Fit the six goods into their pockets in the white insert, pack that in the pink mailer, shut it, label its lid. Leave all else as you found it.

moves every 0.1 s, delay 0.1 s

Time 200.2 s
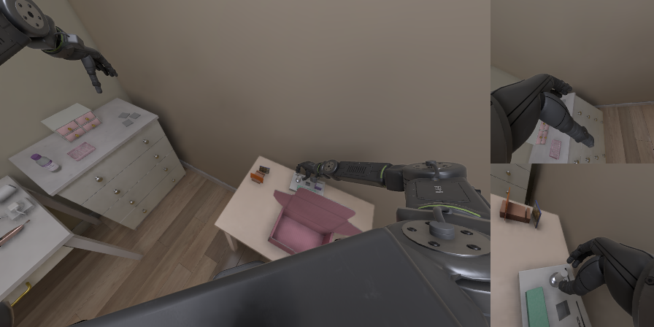C554 R576673362487599499462496593034t513516605i520562605m506562605r492534556l482533550e610576294 L398561378500600500504500400080t513510603i518411604m503410605r489410602l476412586e404526280 E485554

R516482476500479496500
R517490474500477495500
R517495474500476495500e510497485
R517497475500476495500e507496490
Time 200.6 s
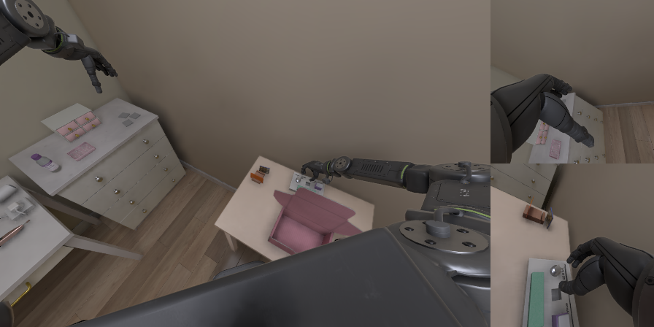C554 R581666355492600496443499582034t513516605i520562605m506562605r492534556l482533550e617571288 L398561378500600500504500400080t513510603i518411604m503410605r489410602l476412586e404526280 E485554

R516499475500476495500
R517499474500476495500
R517499473500476495500
R517499473500476495500
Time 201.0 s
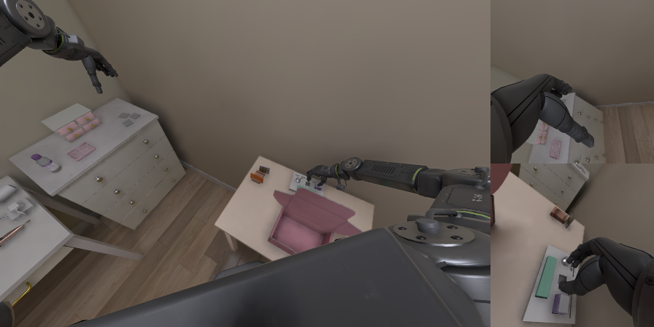C554 R587666347499600495423503564034t513516605i520562605m506562605r492534556l482533550e619569285 L398562378500600500504500400080t513510603i518411604m503410605r489410602l476412586e404526280 E485554

R517499474500477495500
R517499474500477495500
R517499474500477495500
R518499473499476495500
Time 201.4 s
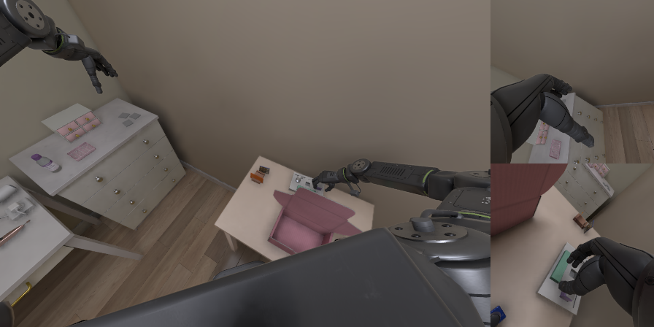C554 R593666338506600496409507541034t513516605i520562605m506562605r492534556l482533550e621567282 L398562378500600500504500400080t513510603i518411604m503410605r489410602l476412586e404526280 E485554

R517499473499476495500
R517499473499476495500
R517499473500477495500
R517500473500477495500
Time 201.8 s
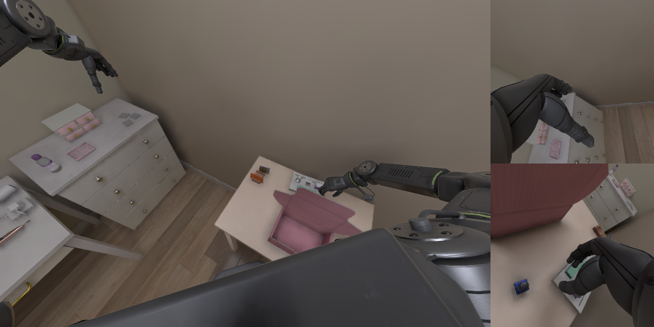C554 R600666330513599499402513514034t513516605i520562605m506562605r492534556l482533550e623565280 L398562378500600500504500400080t513510603i518411604m503410605r489410602l476412586e404526280 E485554

R517501473500477495500
R516505476500479495500
R513510480500482496500
R509511486500488497500
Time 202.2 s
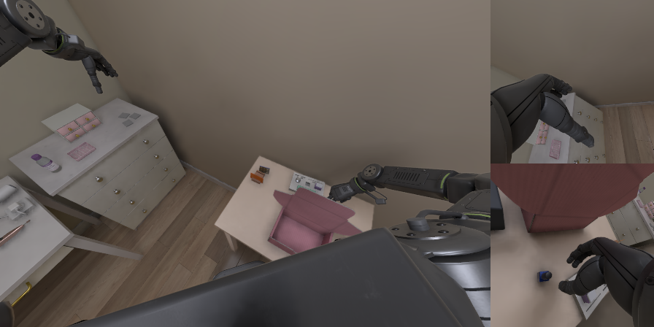C554 R605667321518598503402519488034t513516605i520562605m506562605r492534556l482533550e624562279 L398562378500600500504500400080t513510603i518411604m503410605r489410602l476412586e404526281 E485554

hold
hold
hold
hold
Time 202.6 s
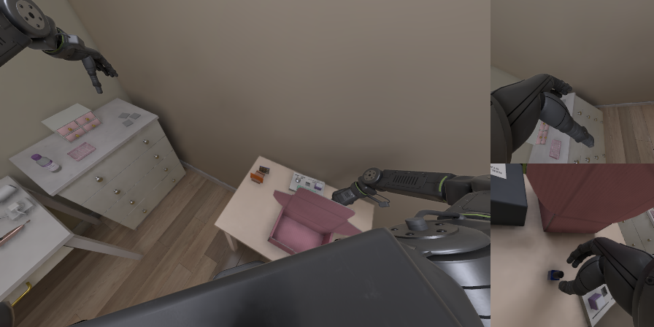C554 R608670318520598505405521478034t513516605i520562605m506562605r492534556l482533550e624564279 L398562378500600500504500400080t513510603i518411604m503410605r489410602l476412586e404526280 E485554

hold
hold
R499499499
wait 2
R499506498500497500500t500503499
R499513498500495500500t501509499i500497500m500497500r500500499l500500499
R499519498t500502500i500499500m499500500r499500500l501500500
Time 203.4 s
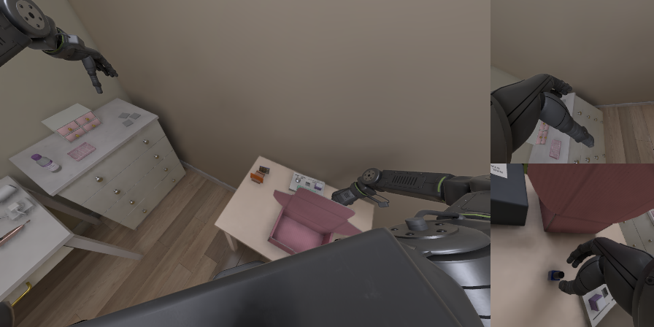C554 R608671318520598505405521477032t513518604i520562605m506562605r492534556l482533550e623564279 L398562378500600500504500400080t513510603i518411604m503410605r489410602l476412586e404526281 E485554

R499521499t500507499i500496499m499496499r500500499l500500499
R500519499500499500500t499497500i500499500m500499500r500500501l500500501
R500515499e493513506
R499509499i500501501m500501501
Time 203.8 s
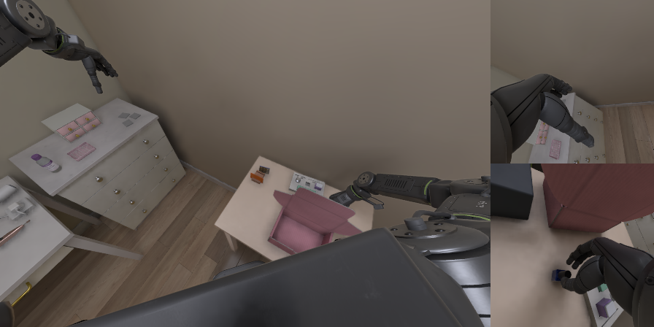C554 R608677318520598505406520474025t513521604i520559605m505559605r492534556l482533550e621570280 L398562378500600500504500400080t513510603i518411604m503410605r489410602l476412586e404526280 E485554

Ri500501500
Rr500500499l500500499
hold
hold
Rt500504500i500496500m500495500
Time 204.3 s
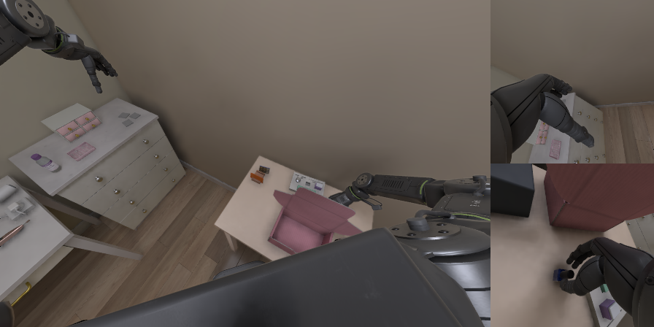C554 R608679318520598506406521473029t512519604i520560605m505560605r492534555l482533550e620572281 L398561378500600500504500400080t513510603i518411604m503410605r489410602l476412586e404526280 E485554

hold
Rt500504500i500496500m500495500
Rt500503500i500496500m500495500
Rt500503500i500496500m500495500
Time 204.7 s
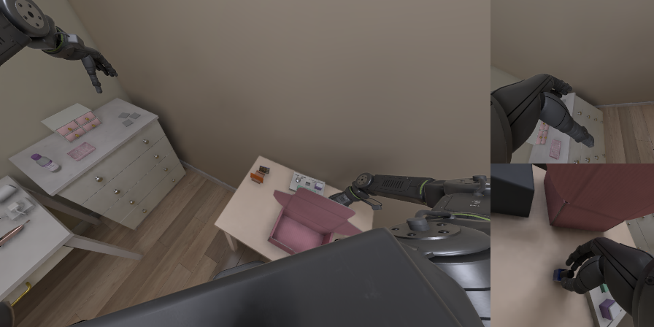C554 R608679318520598506406521473020t512523604i520556605m505555605r492534555l482533550e620572281 L398561378500600500504500400080t513510603i518411604m503410605r489410602l476412586e404526281 E485554

Rt500503500i500496500m500495500
Rt500503500i500495500m500495500
Rt500503500i500495500m500495500
Rt500499500i500495500
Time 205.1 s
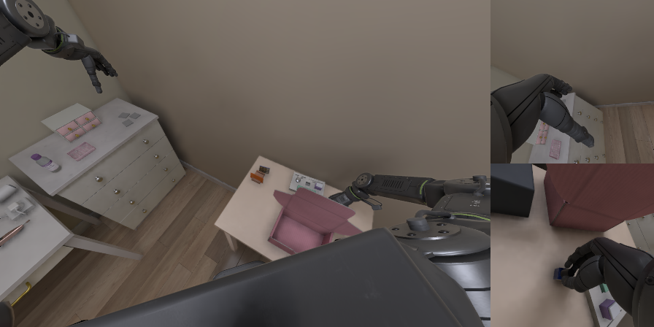C554 R608679318520598506406521473011t512525604i520550605m505549606r492534555l482533550e620572281 L398561378500600500504500400080t513510603i518411604m503410605r489410602l476412586e404526281 E485554

Ri500495500m500500499
Ri500495500
Rt500501500i500496500m500499499
Rt501508499i499498499m500495499
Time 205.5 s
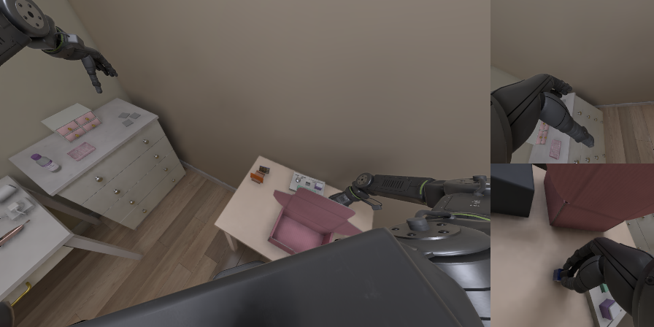C554 R608679318520598506406521473011t512523604i520545606m505548605r492534555l482533550e620572281 L398561378500600500504500400080t513510603i518411604m503410605r489410602l476412586e404526281 E485554

Rt501513497i499497498m500494498r500500497l501500498
Rt501510497i499498498
Rt501510497i499496498
Rt501511497i499495498m500494497r500500498l501500498
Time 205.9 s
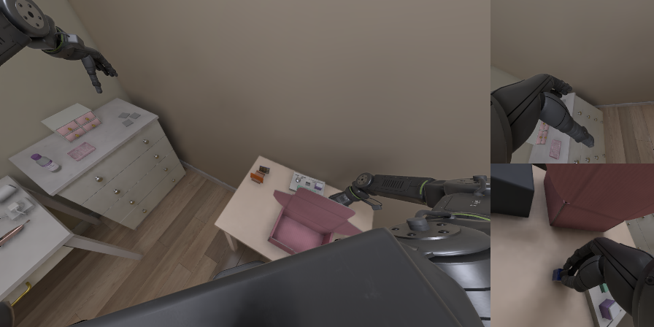C554 R608679318520598506406521473008t513526604i520546605m505547605r492534553l482533548e620571281 L398561378500600500504500400080t513510603i518411604m503410605r489410602l476412586e404526281 E485554

Rt501512497r500500498
Rr500500498l500500498
Rm499493497r500500498l500500498
R499498499500501500500r500500498
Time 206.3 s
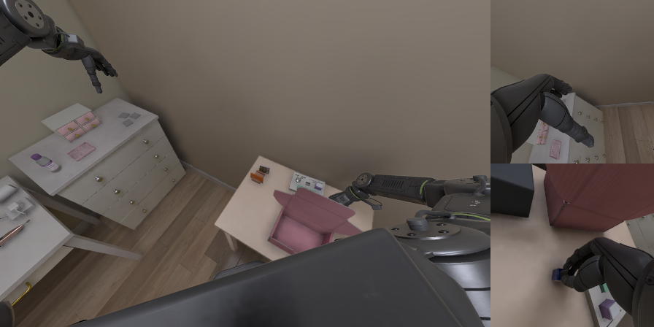C554 R608679318520598506406521474008t513526604i520545605m506547605r492534551l483533546e620571281 L398561378500600500504500400080t513510603i518411604m503410605r489410602l476412586e404526281 E485554

R496490502501504500500
R491481507502509500500r500501498l500501499
R485477513503514500500
R479478517504519501500
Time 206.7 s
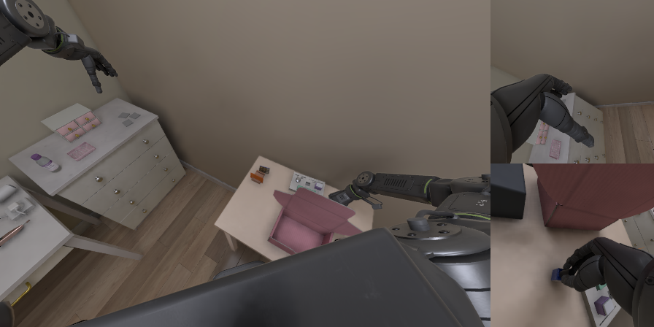C554 R605674320520598506404521482007t513526604i520546605m505546605r492534548l482534544e622568280 L398561378500600500504500400080t513510603i518411604m503410605r489410602l476412586e404526280 E485554

R476481519505522501500
R475484520505523501500r499501499l500501499
R475486520505523501500
R476487520504523501500
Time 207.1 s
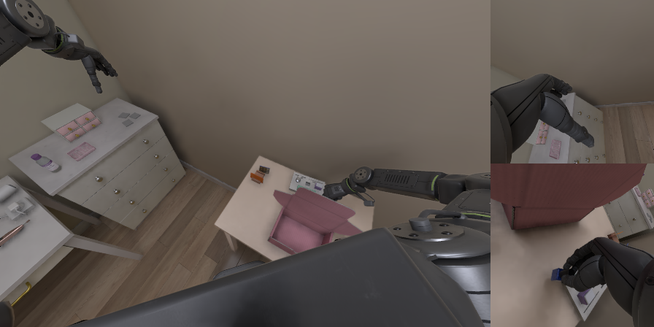C554 R597669327521598505403521508007t513526604i520546605m505546605r491535547l482535543e623564280 L398561378500600500504500400080t513510603i518411604m503410605r489410602l476412586e404526281 E485554

R476487520505524501500
R477487521505524501500
R479488522505524502500
R482491522505523504500
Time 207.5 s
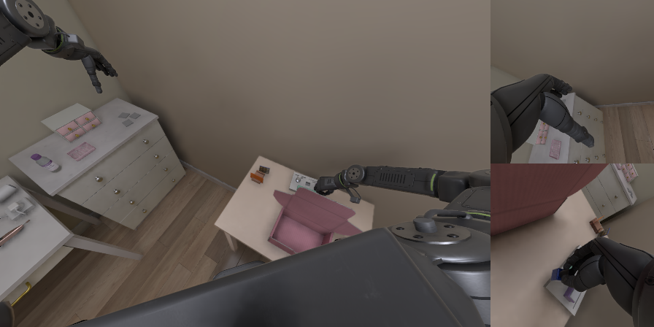C554 R590665335522598504408519535007t513526604i520546605m505546605r491535547l482535543e623563281 L398561378500600500504500400080t513510603i518411604m503410605r489410602l476412586e404526280 E485554

R486495524505523506500
R491499525505522507500
R496503526506522509500
R500506527507521510500t500511497m500493496r500501500
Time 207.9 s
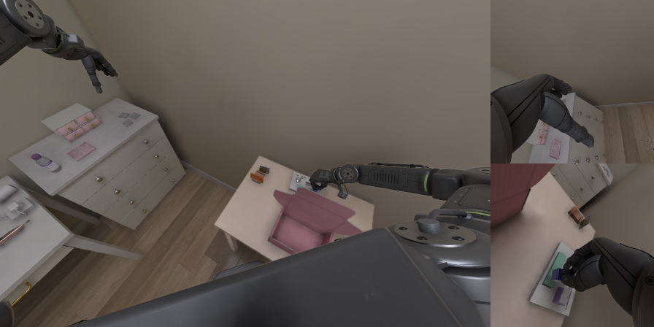C554 R587664342517598504418511556007t513526604i520546605m505546605r491535547l482535543e622564282 L398561378500600500504500400080t513510603i518411604m503410605r489410602l476412586e404526280 E485554

R503510527507520510500t500513496i498494498m500492496
R504513526507519510500t500514495i498493497m500491495
R505517520505515507500t500516494i498492497m499490495
R504519512504510505500
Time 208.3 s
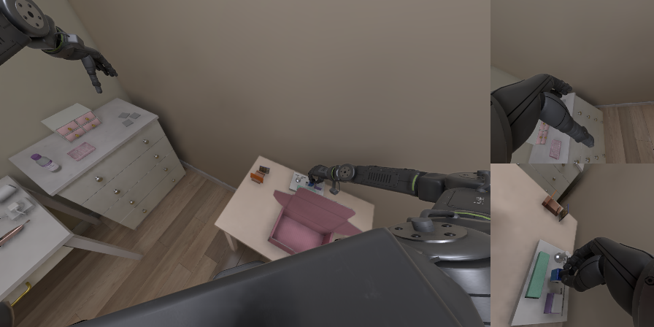C554 R587668352507599509432498573007t513526604i520545605m506546605r491536547l482535543e620570283 L398561378500600500504500400080t513510603i518411604m503410605r489410602l476412586e404526280 E485554

R503514505i498493497
Rt501515495m500490494
Rt501512496i498494497m500491495
R500500499t501509497i499495498m500492496
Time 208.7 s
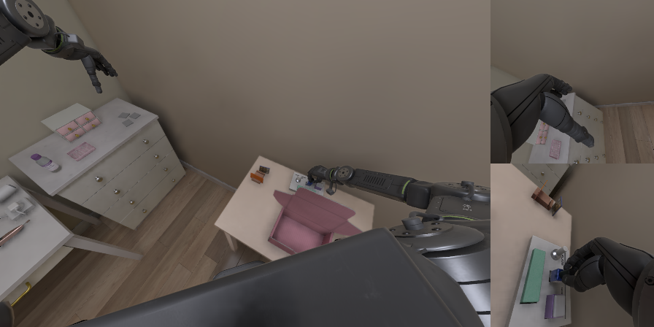C554 R588672354504599511437494577007t512527604i520546605m506547605r491536547l482535543e617578282 L398561378500600500504500400080t513510603i518411604m503410605r489410602l476412586e404526280 E485554

hold
Rt500510497
R499499499501500500500
R499499498503500501500
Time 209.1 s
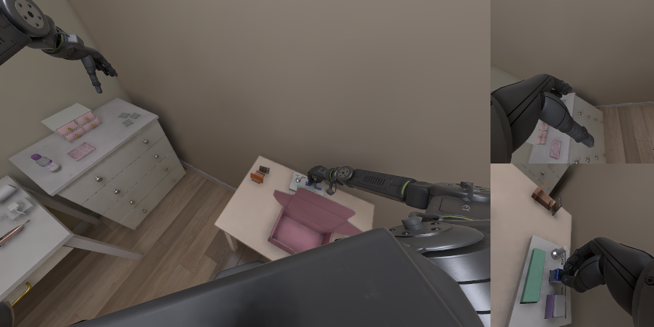C554 R588672354504599511437494577007t513526604i520546605m506546605r491536547l482535543e617578282 L398561378500600500504500400080t513510603i518411604m503410605r489410602l476412586e404526280 E485554

R499499498505500501500
R499500497506500501500
R499499498506500501500
R500499498506500501500
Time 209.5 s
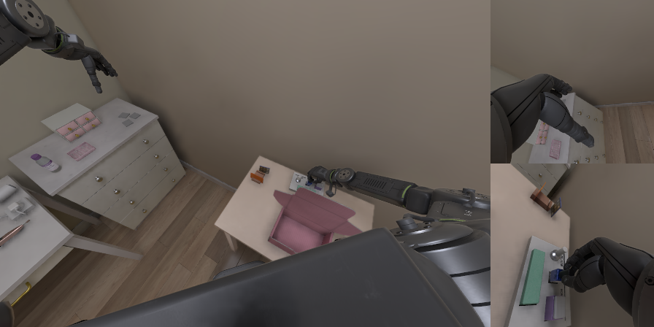C554 R587672354503599516437489577007t513526604i520546605m506546605r491536547l482535543e617580279 L398561378500600500504500400080t513510603i518411604m503410605r489410602l476412586e404526280 E485554

R500500498505500501500
R501501498
R500503498
R500503499501500500500
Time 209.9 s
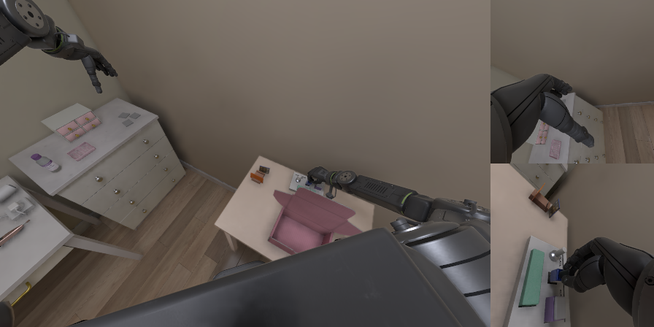C554 R587673354502598521437485576007t513526604i520546605m506546605r491536547l482535543e617584275 L398561378500600500504500400080t513510603i518411604m503410605r489410602l476412586e404526281 E485554

R500503498
R501502496
R499502496498499499500
R497502500493499498500
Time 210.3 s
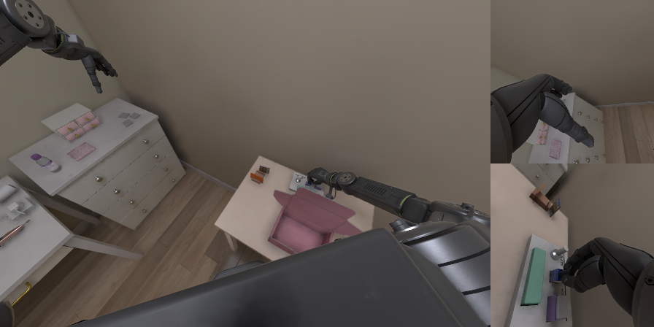C554 R588674354502598521437485576007t513526604i520546605m506546605r491536547l482535543e616586273 L398561378500600500504500400080t513510603i518411604m503410605r489410602l476412586e404526280 E485554

R496502504489500496500e496476539
R498503506487500495500t501513496m499491494e493474544
R501502506487501494500t501515496i498494498m499490494e490477541
R502503504489501495500t501516495m499489494e490485530
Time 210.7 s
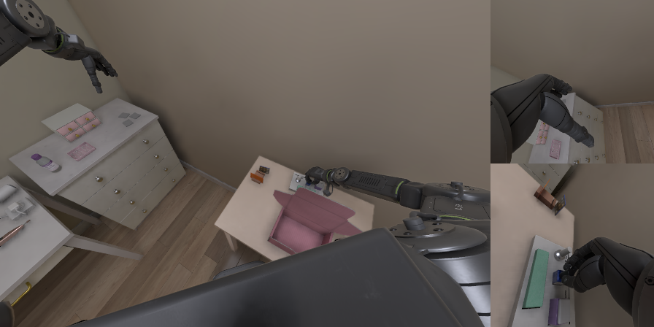C554 R586676355506599510436496577007t513526604i520545605m506546605r491536547l482535543e615580283 L398561378500600500504500400080t513510603i518411604m503410605r489410602l476412586e404526280 E485554

R501503503492500496500
R501504501495500497500t501515495
R500504500t501510497i499496498m498491495
R500504499
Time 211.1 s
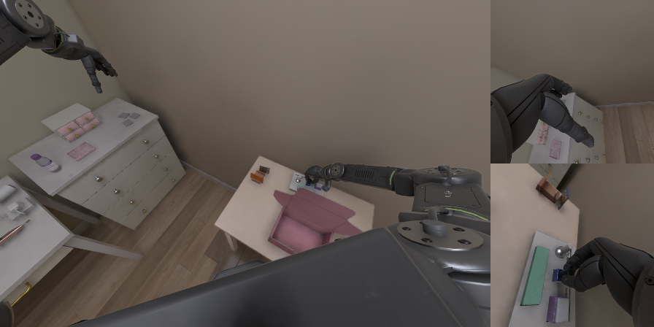C554 R587677356510600501437505577007t513526604i520546605m506547605r491536547l482535543e613576290 L398561378500600500504500400080t513510603i518411604m503410605r489410602l476412586e404526280 E485554

hold
hold
hold
Rt500509498m500493496
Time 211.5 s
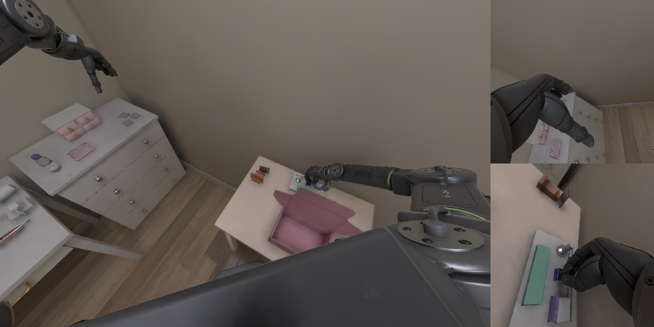C554 R587678356510599501437506577007t513526604i519546605m505546605r491536547l482535543e612577291 L398561378500600500504500400080t513510603i518411604m503410605r489410602l476412586e404526280 E485554

Rt500504499i500498499m500497498
Rt500499500i500501500m500501500
hold
Rt500498500i500502500m500502500
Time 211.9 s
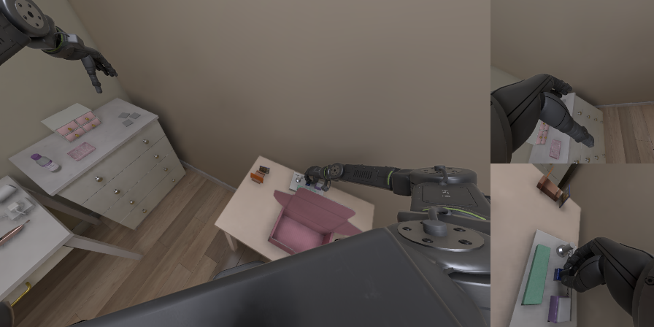C554 R587678356510599501437506577010t513525604i520547605m505547605r491536547l482535543e612577291 L398561378500600500504500400080t513510603i518411604m503410605r489410602l476412586e404526280 E485554

Rt500498500i500502500m500502500
Rt500496500i500504500m500504500
Rt500497500i500508500m500508500r500500501l500499501
Rt500499500r500498505l500498505
